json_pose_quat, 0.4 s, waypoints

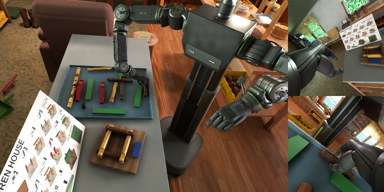R 214 -269 28, -23 25 -94, -61 72 34, 15, tips 13 20 104, 13 59 105, 5 36 62, -8 34 56, -18 33 50. L 509 220 375, 19 -21 -96, -91 32 -25, 18, tips 13 -18 104, 13 -61 105, 5 -37 62, -8 -34 56, -18 -33 50. Base. Camera 960 242 861, -57 -39 -72, -64 76 11
{"right": {"position": [0.214, -0.269, 0.028], "rotation": [0.063, 0.340, -0.925, -0.161], "gripper": 0.015, "thumb": [0.013, 0.020, 0.104], "index": [0.013, 0.059, 0.105], "middle": [0.005, 0.036, 0.062], "ring": [-0.008, 0.034, 0.056], "little": [-0.018, 0.033, 0.050]}, "left": {"position": [0.509, 0.220, 0.375], "rotation": [0.017, -0.567, 0.811, -0.143], "gripper": 0.018, "thumb": [0.013, -0.018, 0.104], "index": [0.013, -0.061, 0.105], "middle": [0.005, -0.037, 0.062], "ring": [-0.008, -0.034, 0.056], "little": [-0.018, -0.033, 0.050]}, "base": [0.000, 0.000, 0.000]}

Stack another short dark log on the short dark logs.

{"right": {"position": [0.219, -0.275, 0.025], "rotation": [0.023, 0.344, -0.937, -0.052], "ring": [-0.009, 0.034, 0.055]}, "left": {"position": [0.510, 0.219, 0.375], "rotation": [0.017, -0.566, 0.811, -0.145], "thumb": [0.013, -0.019, 0.104], "index": [0.012, -0.061, 0.105], "ring": [-0.009, -0.034, 0.056], "little": [-0.018, -0.033, 0.049]}}
